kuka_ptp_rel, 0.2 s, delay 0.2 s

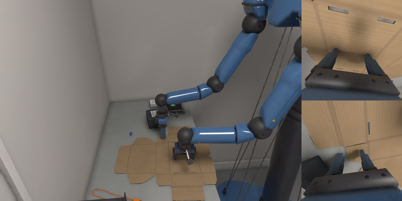R joints -5 25 62 4 -87 11, 578 -161 28, 1 6 -100, 12 99 6, 50. L joints -11 14 75 22 -87 -87, 496 47 19, -4 -37 -93, 99 -12 0, 84. Torso joints 811. Base. Camera 680 951 885, -3 -87 -49, -99 8 -8

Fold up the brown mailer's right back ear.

R: PTP_REL {A1 -0.49, A2 0.42, A3 -1.00, A4 0.00, A5 0.57, A6 0.46}
L: PTP_REL {A1 0.02, A2 0.10, A3 -0.19, A4 0.01, A5 0.04, A6 -0.04}
L: GRIP(84.0)
